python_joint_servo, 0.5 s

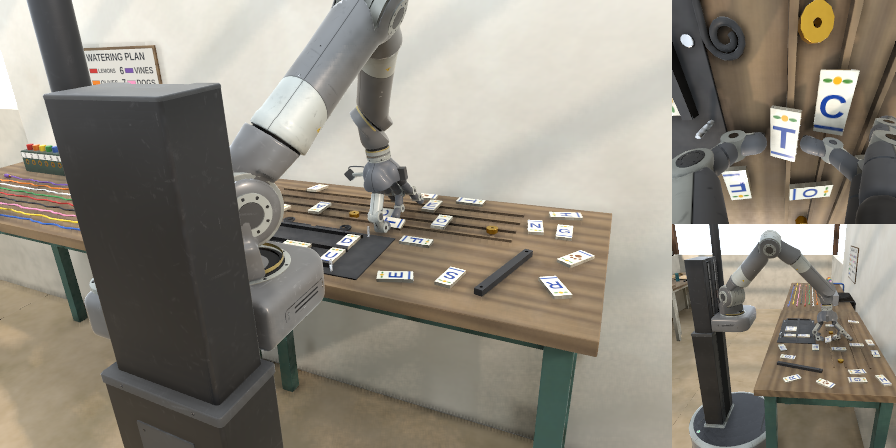R joints 34 41 44 108 -65 55 27, 609 -27 871, 9 -12 -99, 99 -4 10, 40, tips 0 -33 158, 30 119 162, 0 30 160, -30 123 159. Torso joints 731. Base. Camera -522 -505 1382, 80 46 -38, 47 -88 -6
arm.servo_j([0.587, 0.714, 0.765, 1.880, -1.132, 0.954, 0.472])
arm.gripper.move(0.040)
arm.move_thumb(0.000, -0.033, 0.158)
arm.move_index(0.030, 0.119, 0.162)
arm.move_middle(0.000, 0.030, 0.160)
arm.move_ring(-0.030, 0.123, 0.159)
torso.move(0.731)
base.move(0.000, 0.000, 0.000)

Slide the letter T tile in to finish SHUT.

arm.servo_j([0.612, 0.672, 0.777, 1.961, -1.136, 0.909, 0.522])
arm.move_index(0.030, 0.124, 0.156)
arm.move_middle(0.000, 0.031, 0.161)
arm.move_ring(-0.030, 0.125, 0.157)
